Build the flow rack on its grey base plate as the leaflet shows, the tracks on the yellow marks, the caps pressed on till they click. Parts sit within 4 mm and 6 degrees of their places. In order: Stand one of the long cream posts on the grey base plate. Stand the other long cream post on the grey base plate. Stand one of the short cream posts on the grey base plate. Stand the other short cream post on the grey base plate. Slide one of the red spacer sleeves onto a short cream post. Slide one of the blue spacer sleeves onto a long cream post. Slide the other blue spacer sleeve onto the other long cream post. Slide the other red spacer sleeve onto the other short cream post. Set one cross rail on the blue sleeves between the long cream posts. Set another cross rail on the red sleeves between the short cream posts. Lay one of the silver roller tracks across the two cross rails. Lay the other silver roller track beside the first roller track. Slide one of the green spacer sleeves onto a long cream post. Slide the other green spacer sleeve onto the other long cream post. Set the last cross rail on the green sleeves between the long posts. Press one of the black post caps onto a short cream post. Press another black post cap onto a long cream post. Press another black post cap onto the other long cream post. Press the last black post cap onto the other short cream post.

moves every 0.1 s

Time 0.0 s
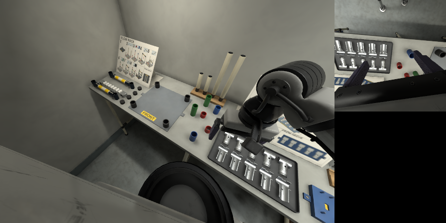C551 R551585293500600499404500529110e584552213

hold
R500497500
R500490500e500491500
R500482500e500482500
R500478500e500477500
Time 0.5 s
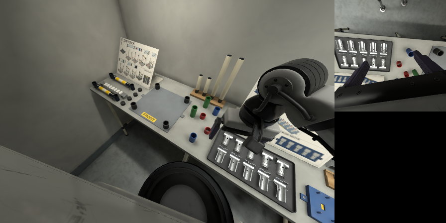C551 R551584293500600499404500529110e584552213

R500479500e500479500
R500484500e500483500
Re500491500
hold
hold
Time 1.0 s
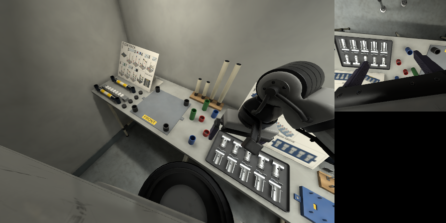C551 R551585293500600499404500529110e584552213

hold
R500499500
R501498502500501500460
R508495512500505500460e495479503
R517491525500509500460e494467510
R524490535500512500460e499471522
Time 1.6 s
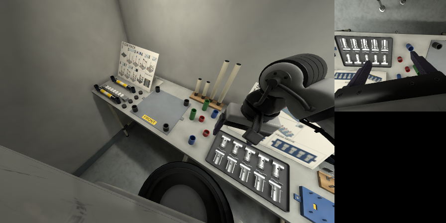C551 R553584296500600499406500534096e582545215

R527492540500514500460e505481531
R524492536500513500472e509493530
R518491526501510499500e507498524
R509494514501505499500e503498512
hold
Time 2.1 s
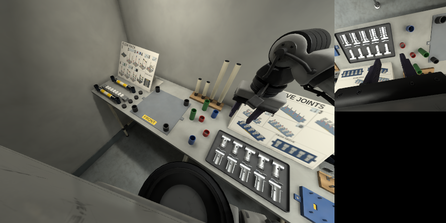C551 R565579313500600499415500553046e585540228

hold
R500500500
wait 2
B504501499
B513503498
B522505496
